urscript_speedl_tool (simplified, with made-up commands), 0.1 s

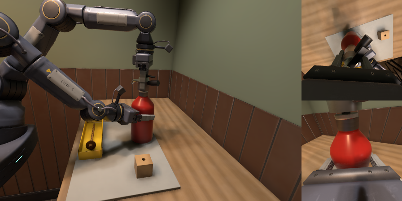R -13 284 644, 74 26 62, 65 0 -76, 93. L -18 159 639, 0 100 0, -14 0 -99, 47. Base. Camera 412, 2 33 94, 100 -6 0

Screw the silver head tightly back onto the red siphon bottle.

right: speedl(in_tool([0.000, 0.000, 0.000, 0.00, 0.00, 0.00]), a=5)
right: rq_move(65)
left: speedl(in_tool([0.000, -0.003, 0.025, 0.00, 0.00, 0.00]), a=5)
left: rq_move(169)
set_base([0.000, 0.000, 0.00])
